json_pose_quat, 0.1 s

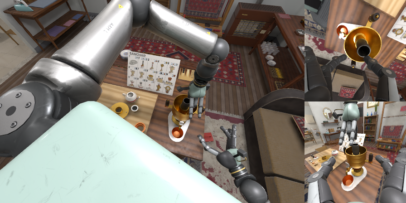R 409 -95 310, 58 81 -9, 82 -58 1, 103, tips 0 -61 145, 23 102 130, 0 60 147, -23 102 129. L 515 67 314, 0 0 -100, 80 60 0, 43, tips 0 31 145, 23 -101 130, 0 -30 147, -23 -98 133. Base. Head 35 58. Camera 107 35 870, 43 31 -85, 57 -82 0
{"right": {"position": [0.409, -0.095, 0.310], "rotation": [0.308, -0.654, -0.340, -0.602], "gripper": 0.103, "thumb": [0.000, -0.061, 0.145], "index": [0.023, 0.102, 0.130], "middle": [0.000, 0.060, 0.147], "ring": [-0.023, 0.102, 0.129]}, "left": {"position": [0.515, 0.067, 0.314], "rotation": [0.002, 0.447, 0.895, 0.001], "gripper": 0.043, "thumb": [0.000, 0.031, 0.145], "index": [0.023, -0.101, 0.130], "middle": [0.000, -0.030, 0.147], "ring": [-0.023, -0.098, 0.133]}, "base": [0.000, 0.000, 0.000], "head": [0.610, 1.013]}

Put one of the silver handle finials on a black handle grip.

{"right": {"gripper": 0.104, "middle": [0.000, 0.060, 0.146], "ring": [-0.023, 0.103, 0.129]}, "left": {"position": [0.481, 0.116, 0.294], "rotation": [-0.001, 0.411, 0.911, -0.003], "thumb": [0.000, 0.032, 0.145], "index": [0.023, -0.102, 0.130], "middle": [0.000, -0.029, 0.147], "ring": [-0.023, -0.101, 0.131]}}
